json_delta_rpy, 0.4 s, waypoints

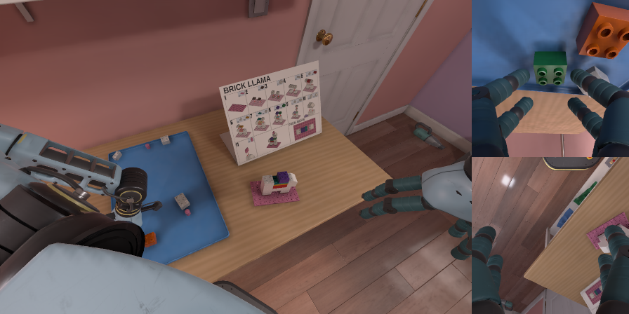R 361 -159 320, 0 0 -100, 0 100 0, 112, tips 19 -66 131, 19 66 131, -19 66 131, -19 -66 131. L 118 413 36, -42 22 -88, -47 -88 1, 42, tips 19 29 131, 19 -29 131, -19 -28 131, -19 29 131. Base. Camera 119 37 644, 54 30 -79, 48 -88 0

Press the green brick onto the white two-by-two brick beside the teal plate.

{"right": {"position": {"x": 0.0, "y": -0.2, "z": -0.1}, "index": {"index_x": 0.0, "index_y": -0.1, "index_z": 0.0}, "middle": {"middle_x": 0.0, "middle_y": -0.1, "middle_z": 0.0}}, "left": {"position": {"x": -0.1, "y": -0.5, "z": -2.6}, "rotation": {"roll": 0.0, "pitch": -0.2, "yaw": 0.0}, "grip": 0.24, "thumb": {"thumb_x": 0.0, "thumb_y": -7.6, "thumb_z": 0.0}, "index": {"index_x": 0.0, "index_y": 8.3, "index_z": 0.6}, "middle": {"middle_x": 0.0, "middle_y": 9.0, "middle_z": 0.5}, "ring": {"ring_x": 0.0, "ring_y": -8.5, "ring_z": 0.6}}, "base": {"forward": 0.1, "left": -0.1, "turn_left": 0.0}}
